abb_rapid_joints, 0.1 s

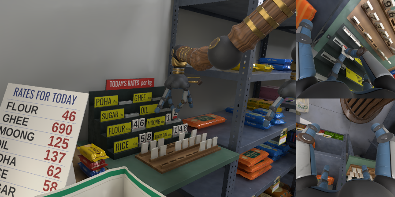R joints 25 45 -104 113 43 -97 1, 400 79 180, 0 0 -100, 0 100 0, 195, tips 0 -110 179, 109 0 179, 0 109 179, -109 0 179. L joints 51 41 -58 70 34 -94 31, 717 471 152, -1 0 -100, -87 -49 1, 3, tips 0 11 179, 126 0 172, 0 -11 179, -129 0 171. Torso joints 592. Base. Camera -397 847 436, 96 -20 -20, -19 -98 7
T_ROB_R: MoveAbsJ [25.3,44.6,-104.4,113.4,43.1,-97.1,1.1], vmax, fine, tool0;
T_ROB_R: g_MoveTo 195.4;
T_ROB_R: Set_thumb [0.0,-109.6,178.9];
T_ROB_R: Set_index [109.4,0.0,179.0];
T_ROB_R: Set_middle [0.0,109.4,179.0];
T_ROB_R: Set_ring [-109.4,0.0,179.0];
T_ROB_L: MoveAbsJ [51.2,40.8,-57.9,69.9,33.8,-94.3,31.3], vmax, fine, tool0;
T_ROB_L: g_MoveTo 2.9;
T_ROB_L: Set_thumb [0.0,11.4,178.7];
T_ROB_L: Set_index [126.5,0.0,171.7];
T_ROB_L: Set_middle [-0.1,-11.2,179.1];
T_ROB_L: Set_ring [-129.0,0.0,171.0];
Set_torso [592.2];
Set_base [0.0,0.0,0.0];

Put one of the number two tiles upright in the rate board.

T_ROB_R: MoveAbsJ [25.4,44.6,-104.5,113.6,43.1,-97.2,1.2], vmax, fine, tool0;
T_ROB_L: MoveAbsJ [50.3,41.2,-57.5,67.7,33.5,-92.3,31.3], vmax, fine, tool0;
T_ROB_L: g_MoveTo 0.0;
T_ROB_L: Set_thumb [0.0,7.1,176.3];
T_ROB_L: Set_index [126.4,0.0,171.8];
T_ROB_L: Set_middle [-0.1,-4.8,175.9];
T_ROB_L: Set_ring [-135.4,0.0,165.9];
Set_base [0.1,-0.1,0.0];
